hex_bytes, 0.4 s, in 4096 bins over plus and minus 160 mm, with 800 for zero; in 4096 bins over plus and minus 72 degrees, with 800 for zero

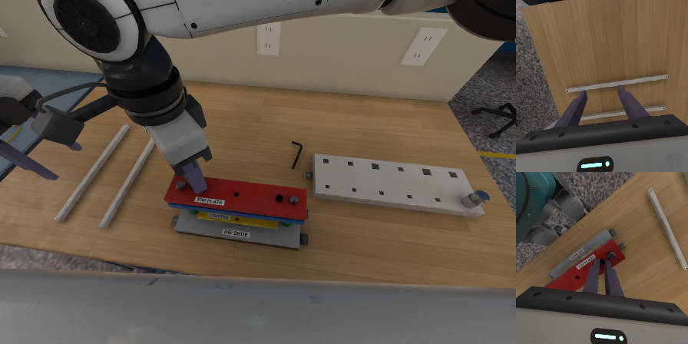R -113 313 187, 0 100 0, -62 0 79, 13. L -449 361 276, 0 100 0, 14 0 99, 73. Camera 449, 0 83 56, 100 0 0

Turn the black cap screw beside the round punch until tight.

81D7BE8017FD802D2EEE68008008008008008006E3
